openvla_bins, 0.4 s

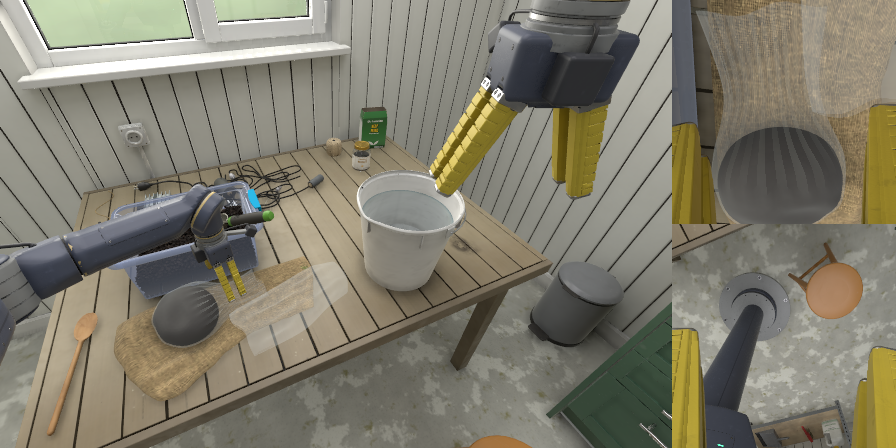R 187 -40 358, 0 76 65, 100 2 -2, 110. L -289 149 842, 0 77 64, 62 50 -61, 110. Camera 754, 0 -76 -65

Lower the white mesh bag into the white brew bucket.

128 128 128 128 128 128 255 128 130 131 128 128 128 255
